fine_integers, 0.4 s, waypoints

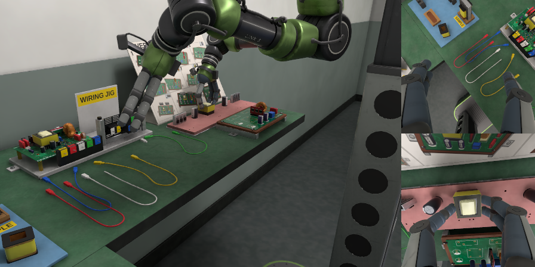R 519 -93 53, 0 0 -100, 0 -100 0, 42, tips 0 -30 145, 12 30 147, -12 29 147. L 282 489 214, 30 40 -87, 73 -68 -6, 126, tips 0 75 145, 12 -74 147, -12 -74 147. Base. Camera -206 908 418, 56 -74 -37, -80 -60 1
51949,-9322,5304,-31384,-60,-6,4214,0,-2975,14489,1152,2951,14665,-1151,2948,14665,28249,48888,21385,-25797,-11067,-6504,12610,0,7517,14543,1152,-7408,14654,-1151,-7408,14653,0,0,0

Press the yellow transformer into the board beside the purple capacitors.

48061,-9434,8514,-31487,-45,-3,2735,0,-2194,14290,1152,2190,14520,-1152,2275,14557,28195,48875,21404,-25851,-11016,-6438,12610,0,7519,14542,1152,-7410,14652,-1152,-7410,14652,19,0,0
